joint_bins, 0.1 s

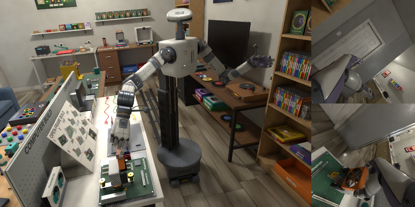R joints 31 72 -4 48 44 -60 -11, 437 -865 213, -20 -32 -93, 85 -53 0, 51, tips 15 1 125, 15 91 126, 6 45 63, -10 43 56, -22 42 51. L joints 36 17 -17 99 87 -35 43, 621 32 432, -2 -98 17, -98 -1 -19, 96, tips 15 12 123, 21 -106 124, 4 -106 125, -13 -107 122, -28 -104 102. Torso joints 762. Base. Camera 1053 -1179 740, -68 59 -43, 68 73 -8

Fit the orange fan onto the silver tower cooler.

130 127 127 126 127 127 127 96 128 128 128 128 128 128 128 128 128 128 128 128 128 128 128 128 128 128 128 128 128 128 255 128 128 128 128 128 128 128 128 128 128 128 128 128 128 128 128 128 128 128
